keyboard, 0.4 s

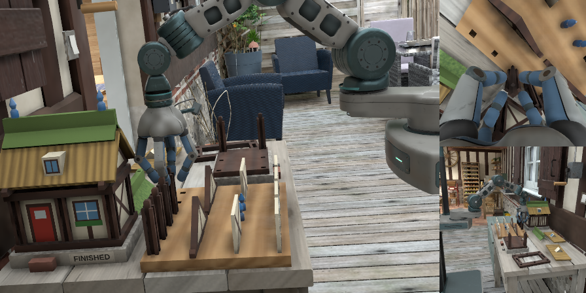R -150 345 1102, 0 100 -1, -11 -1 -99, 37, tips 0 -28 157, 28 0 158, 0 28 157, -28 0 158. Base. Camera 460, -2 25 97, 100 10 0

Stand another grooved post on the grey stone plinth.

> x24 thumb 0 14 0 index -15 0 0 middle 0 -14 0 ring 15 0 0
